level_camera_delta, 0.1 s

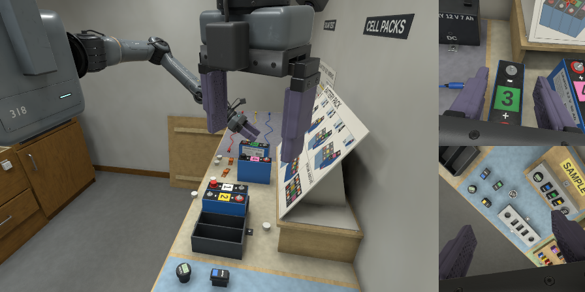R 34 110 249, 3 100 5, 73 1 -69, 94. L 146 428 935, 78 55 -31, -36 0 -93, 57. Base. Camera 563, -1 45 89, 100 2 0

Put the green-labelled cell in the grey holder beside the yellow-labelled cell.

R500500500 L499513499501500500500 B500500500
